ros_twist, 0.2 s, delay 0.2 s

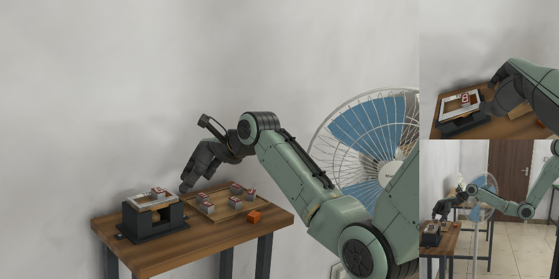R 728 -184 114, 46 35 -81, 63 -78 2, 25, tips 20 25 149, 20 87 150, 8 53 89, -14 48 79. Camera 57 592 563, 58 -75 -32, -78 -62 3

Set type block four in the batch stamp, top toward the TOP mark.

twist: {linear: {x: -0.061, y: -0.093, z: -0.084}, angular: {x: -0.01, y: -0.01, z: -1.18}}
gripper: {position: 0.025}
thumb: {thumb_x: 0.000, thumb_y: 0.000, thumb_z: 0.000}
index: {index_x: 0.000, index_y: 0.000, index_z: 0.000}
middle: {middle_x: 0.000, middle_y: 0.000, middle_z: 0.000}
ring: {ring_x: 0.000, ring_y: 0.000, ring_z: 0.000}
